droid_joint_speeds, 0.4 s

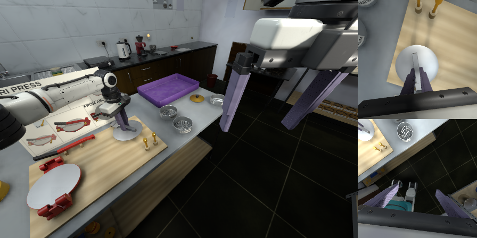R joints 143 44 -104 112 -47 98 -113, 330 -177 314, 0 0 -100, 0 -100 0, 128. L joints 88 28 -92 53 90 -86 -85, 613 256 39, 0 0 -100, -93 36 0, 16. Torso joints 357. Base. Camera 157 -4 483, 75 -4 -66, -5 -100 0

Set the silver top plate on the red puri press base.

[-0.01, 0.00, -0.01, -0.01, -0.01, 0.00, -0.01, 0.00, 0.11, 0.79, 0.05, 1.09, 0.00, -0.13, -0.06, 1.00, 0.000, 0.000, 0.000, 0.000]
